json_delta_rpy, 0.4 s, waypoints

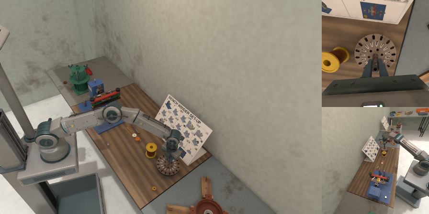R 705 -224 919, 0 0 -100, 51 -86 0, 17. Base. Camera 325 -854 2033, 30 67 -68, 94 -33 9

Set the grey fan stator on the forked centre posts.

{"arm": {"position": {"x": -1.5, "y": 1.2, "z": 50.2}, "rotation": {"roll": 0.1, "pitch": 0.1, "yaw": 0.0}, "grip": 0.00}, "base": {"forward": 0.1, "left": 0.0, "turn_left": 0.0}}
